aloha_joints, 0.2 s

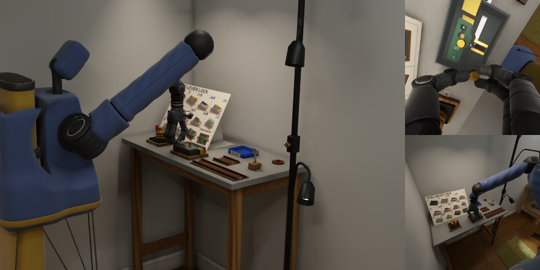R joints 132 18 -118 115 -60 30 -17, 643 12 912, 1 0 -100, -92 -38 -1, 9, tips 0 -16 158, 15 15 159, -15 15 160. Torso joints 466. Base. Camera -837 -2288 1658, 56 79 -25, 82 -57 1
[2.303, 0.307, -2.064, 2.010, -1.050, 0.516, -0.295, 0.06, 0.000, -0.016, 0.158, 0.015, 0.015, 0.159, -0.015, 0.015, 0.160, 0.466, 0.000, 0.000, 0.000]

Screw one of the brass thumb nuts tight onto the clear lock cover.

[2.275, 0.320, -2.030, 2.009, -1.093, 0.503, 0.118, 0.00, 0.000, -0.010, 0.155, 0.015, 0.011, 0.157, -0.015, 0.010, 0.157, 0.466, 0.000, 0.000, 0.000]
